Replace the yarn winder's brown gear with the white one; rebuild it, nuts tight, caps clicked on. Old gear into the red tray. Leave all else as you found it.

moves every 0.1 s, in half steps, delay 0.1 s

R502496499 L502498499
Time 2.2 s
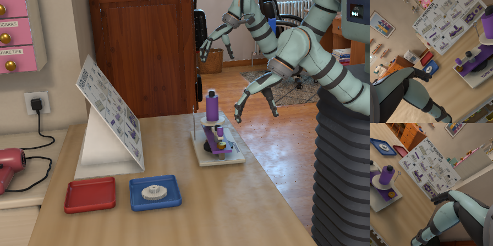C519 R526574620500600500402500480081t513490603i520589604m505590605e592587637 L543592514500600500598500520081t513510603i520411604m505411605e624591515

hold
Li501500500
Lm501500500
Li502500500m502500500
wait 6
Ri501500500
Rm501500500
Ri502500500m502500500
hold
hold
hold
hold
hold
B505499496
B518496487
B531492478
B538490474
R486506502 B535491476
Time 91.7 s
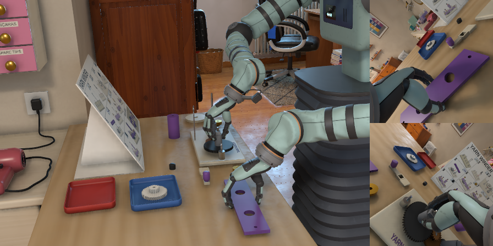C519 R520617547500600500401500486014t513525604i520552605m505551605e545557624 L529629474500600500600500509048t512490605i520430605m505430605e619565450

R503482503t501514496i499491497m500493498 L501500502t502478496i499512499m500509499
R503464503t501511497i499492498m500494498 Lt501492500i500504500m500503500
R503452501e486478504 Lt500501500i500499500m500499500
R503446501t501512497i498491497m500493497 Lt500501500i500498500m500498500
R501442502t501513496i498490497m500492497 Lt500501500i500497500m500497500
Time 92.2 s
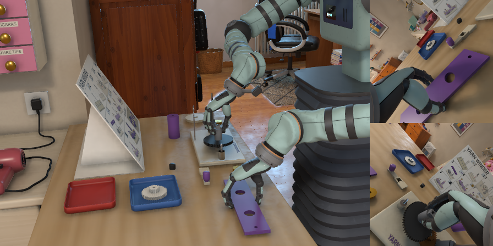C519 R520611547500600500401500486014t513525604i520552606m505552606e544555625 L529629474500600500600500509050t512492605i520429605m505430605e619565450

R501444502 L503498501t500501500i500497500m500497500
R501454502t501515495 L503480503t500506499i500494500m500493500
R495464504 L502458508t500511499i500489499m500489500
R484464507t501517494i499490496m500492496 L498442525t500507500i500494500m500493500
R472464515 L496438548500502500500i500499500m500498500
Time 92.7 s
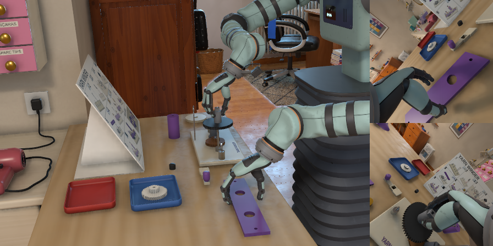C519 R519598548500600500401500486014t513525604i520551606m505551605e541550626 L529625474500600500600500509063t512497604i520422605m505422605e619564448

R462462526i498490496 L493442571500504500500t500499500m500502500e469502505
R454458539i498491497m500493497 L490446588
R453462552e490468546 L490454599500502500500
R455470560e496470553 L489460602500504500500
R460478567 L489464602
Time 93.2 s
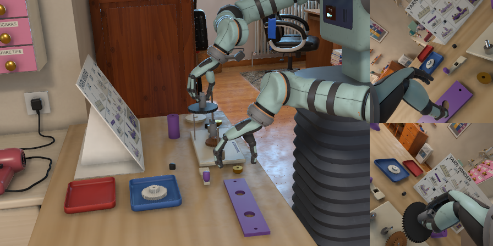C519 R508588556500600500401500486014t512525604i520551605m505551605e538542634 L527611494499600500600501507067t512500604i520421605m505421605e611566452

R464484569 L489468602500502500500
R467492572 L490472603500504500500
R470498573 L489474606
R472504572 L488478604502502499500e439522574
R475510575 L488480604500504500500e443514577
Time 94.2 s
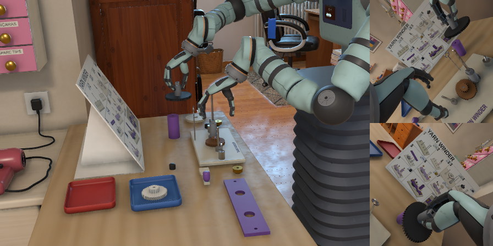C519 R490592595500600500401500486014t513525604i521551606m506551605e547539665 L520601551501600499600499502067t512500604i520421605m505421605e582579491

R488550556 L499526531
R492556545 L500542515
R494562536 L501554506
R497564523 L501550502
R499564512 L501538502
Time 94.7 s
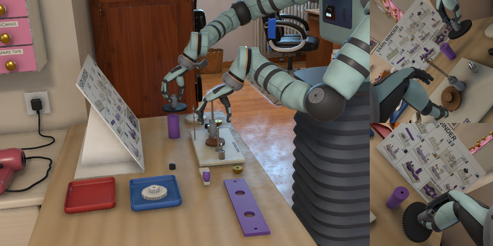C519 R487607610500600500401500486014t513525604i521551606m506551605e553544671 L519611560500600499600500501067t512500604i520421605m505421605e581579498

R502556504 L502520499
R504544498e500520485
R503530497
R503518497 Le493494494
R504506498
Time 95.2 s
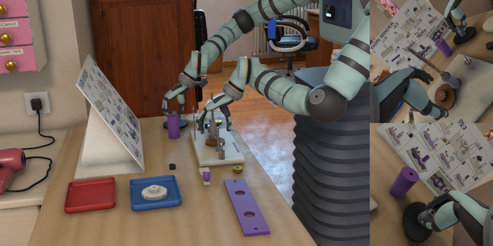C519 R486622611500600500401500486014t513525604i521551606m506551605e555551668 L518616561500600500600500501067t512500604i520421605m505421605e581580497

R502500499
hold
hold
L502512499502502499500t500495500i500502500m500503500
L502526499t500490500i500508500m500509500
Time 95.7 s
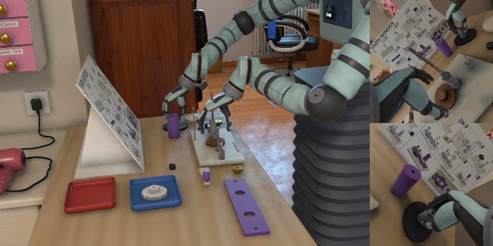C519 R486623611500600500401500486014t513525604i521551606m506551605e555552667 L519617561500600500600500501067t512500604i520421605m505421605e581579497

L502528499t500486500i500512500m500512500
L502522499t500487500i500512500m500512500
L504510498t500488500i500512500m500512500
Lt500490500i500512500m500512500
L502498499t500491500i500513500m500512500
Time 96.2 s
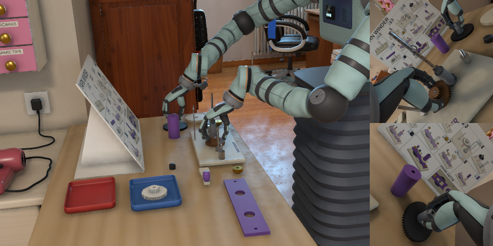C519 R486623611500600500401500486014t513525604i521551606m506551605e555552667 L519623561500600500600500500034t512483604i520437606m505437605e582580497

Lt500491500i500513500m500512500
Lt500491500i500506500m500505500
Lt500497500m500501499
Lt501496498i499504498m500503498
Lt502490496i498507497m500506497
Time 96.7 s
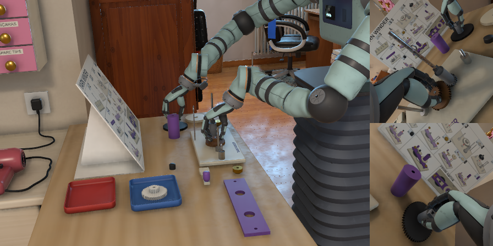C519 R486623611500600500401500486014t513525604i521551606m506551605e555552667 L519623561500600500600500500017t512476605i521447606m505446605e581580497

hold
Lt501489497i498509498m500507498
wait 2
Lt501489497
Lt501487496i499509497m499507497
Rt501513496i498492497m499495498 L504494498t501484495i499510496m499508496
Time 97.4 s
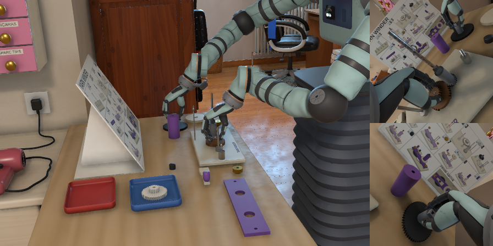C519 R486623611500600500401500486014t513525604i521551606m506551605e555552667 L518623561500600500600500500015t513475604i520448606m506447605e581580497

R504498498t500504499i499497499m500498499 L504478498
Rt500499500i500501500m500501500 L504458498m500508497
Rt500499500i500501500 L503452497
Rt500498500i500502500m500502500 L503454492t501488497i498508498m500507498
R502498499t500498500i500502500m500502500 L502452490t501490497i498507498m500505498e490492493
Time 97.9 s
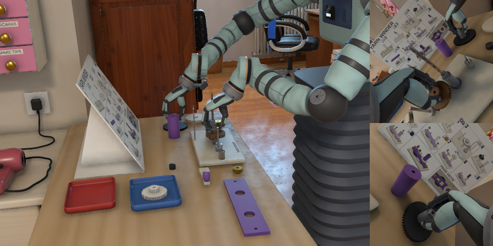C519 R486623611500600500401500486017t513523604i521553606m505552605e555552667 L519615560500600501600500500014t512475604i521449605m505448605e581580496

Rt500494500i500507500m500507500 L500450491
R501492497t500492500i500510500m500510500 L496450491t502488497
R502484499t500495500i500508500 L492452488498496501500t502489497
R502478499 L491448471500492500500
R502474499i499501500 L493446451500488500500
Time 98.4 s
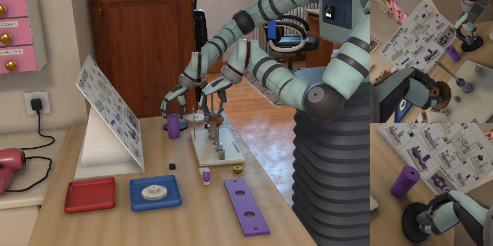C519 R486622611500600500401500486034t513516604i521562606m505562605e555551668 L517602557500600500600500502015t513476604i520449606m506448605e579578496

R501470497 L497452427500486500500t501488496e507494466
R503468497 L504460408500486500500t501486496m499506498
R502466499 L511468398498486501500t501484495i498509497
R502464499 L516476396497484499500m499507497
R502462499 L521480396499484498500t501484495e535498442
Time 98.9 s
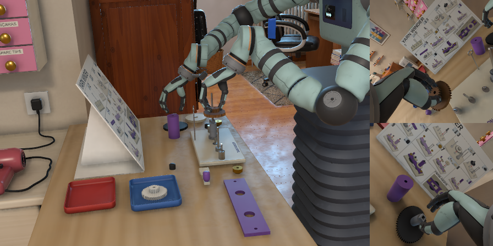C519 R486614611500600500401500486034t513516604i520563606m505563605e554548670 L518591534500600501599500515015t513475604i520448606m505448605e583578486

R502462499 L521484396500484500500
R502466499 L523490397498484501500
R504470498 L525492396497484499500
R503472501 L528494397499484498500
R502476499 L530498398499484498500
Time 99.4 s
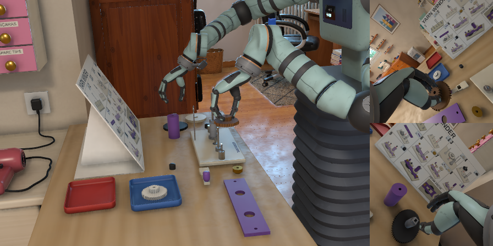C519 R486605611500600500401500486034t513516604i520563606m505563605e554543672 L523588506500600501596500530014t512475604i520448606m505448605e596577470

R502480499 L530498398498484501500
R502484499 L532500402498484501500
R503490501 L535504403499484498500
L536506402499484498500
L539508403498484501500
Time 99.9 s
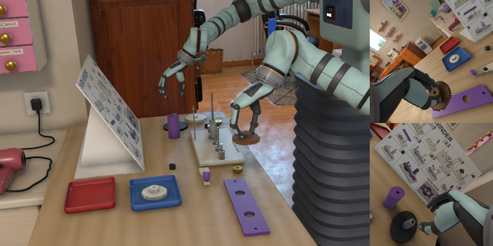C519 R486602611500600500401500486034t513516604i520563606m505563605e554541673 L532589478500600501590499544014t512475604i520448606m505448605e613572457

L544510405498484501500
L548514408498484501500
L552518412500484500500
L555524424499486498500
L558526438497486499500
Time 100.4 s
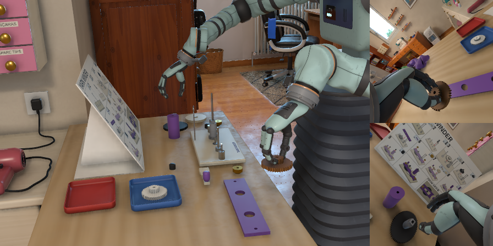C519 R486602611500600500401500486034t513516604i520563606m505563605e554541673 L545594452500600501582499557014t512475604i520448606m505448605e634566450

L552526461498488501500
L541522479498492501500
L523512492
Lt500489497i499507498m501504499
hold
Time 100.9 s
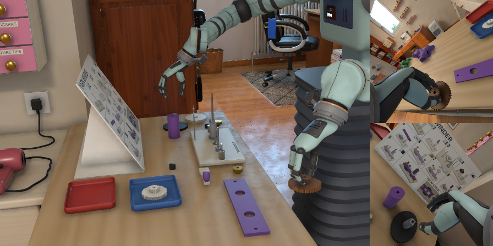C519 R486602611500600500401500486034t513516604i520563606m505563605e553541673 L555600444500600500578500562014t512475604i520448606m505448605e647565452

L501496502
hold
hold
L502496504
L502496505
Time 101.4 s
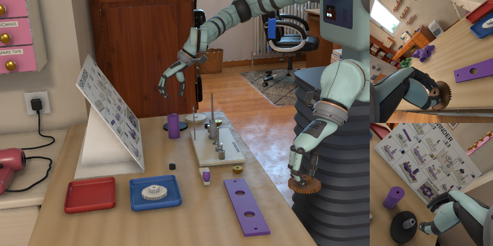C519 R486602611500600500401500486034t513516604i520563606m505563605e553541673 L555600444500600500578500563015t511476604i520449606m506448606e647565452

hold
hold
hold
B500500498
B499501492
B498502483
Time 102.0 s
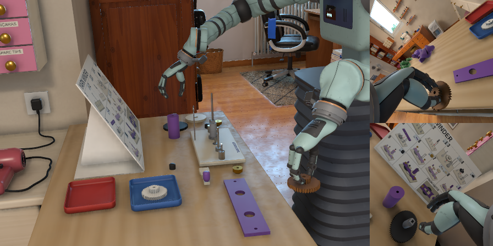C519 R487602612500600500401500486034t513516604i520563606m505563605e554541673 L554600445500600500578500562015t511476604i520449606m506448606e647565452

B497502473
B497503465
B496504457
Lt502489497i499506498m499505498 B495504449
B494505442
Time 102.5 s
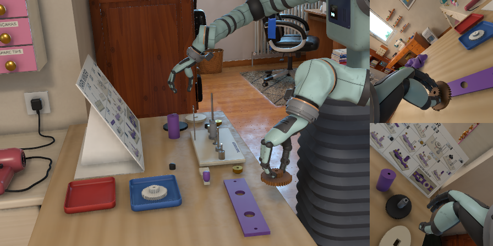C519 R495602628500600500400500499034t513516604i520563606m505563605e568541679 L541600454500600500586500551015t511476604i520449606m506448606e635565450

B494506436
R502496499 B494507431
B493507426
B493507423
B493507421
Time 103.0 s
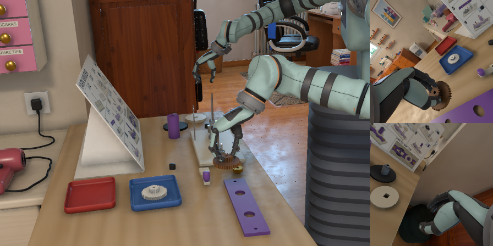C519 R519602657500600500403500526034t513516604i520563606m505563605e600541688 L517600477500600500596500527015t512476604i521449606m505448605e608565448

B492507421
B492507421
B493507421
B493507424
B493507428
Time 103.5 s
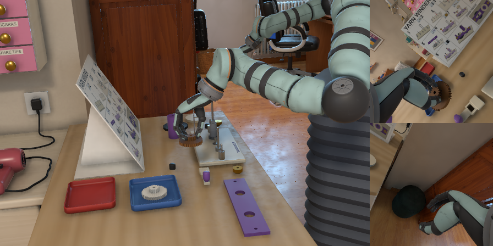C519 R555602683500600500416500554034t513516604i520563606m505563605e642541687 L499600511500600500600500497015t512476604i521449606m505448605e577565456

B493507431
B494506437
B495505443
B495504450
B496504458
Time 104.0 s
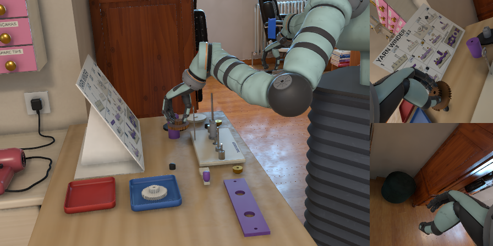C519 R588602694500600500431500573034t513516604i520563606m505563605e674541676 L492600541500600500596500473015t512476604i521449606m505448605e553565470

B497503465
B497502474
B498501484
B499501493
hold
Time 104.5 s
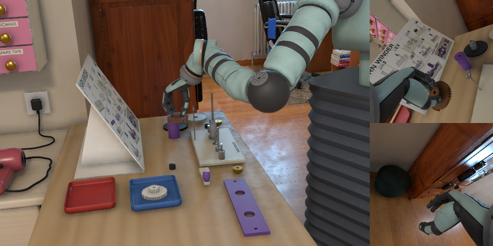C519 R602602696500600500439500579034t513516604i520563606m505563605e689541668 L491600555500600500593500463015t512476604i521449606m505448605e543565478

hold
L509490481500496500500
L512484459500492500500
L498486437500490500500
L476492419500486500500t503489497
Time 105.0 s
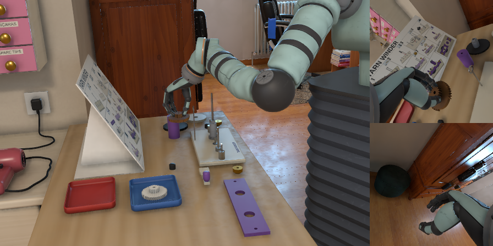C519 R602602696500600500439500579034t513516604i520563606m505563605e689541668 L492598549500600500594500466015t512476604i521449606m505448605e545564475

L455498411500484500500t503488497i498507498m500506498
L439504411500484500500t503486496i498508498m500507497
L433508416498482501500t502484495i498509497
L432510419498482501500m500507497
L430510420499482503500
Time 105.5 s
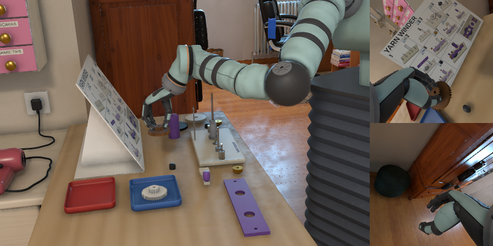C519 R602602696500600500439500579034t513516604i520563606m505563605e689541668 L477599525501600500598499481015t514475604i520448606m505449605e551558466

L427512421499482503500t501484495
L426514424498482501500
L426516424498482501500
L425518427499482503500
L424522429499484503500
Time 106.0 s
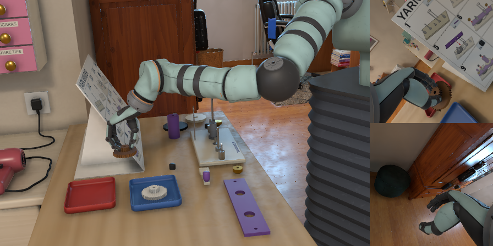C519 R602602696500600500439500579034t513516604i520563606m505563605e689541668 L456604503501600500600499498014t513476604i520449606m505449605e546556468

L429524436499484503500
L438524442499484503500
L455522459498488501500t500484495
L473520475498492501500
L489510490
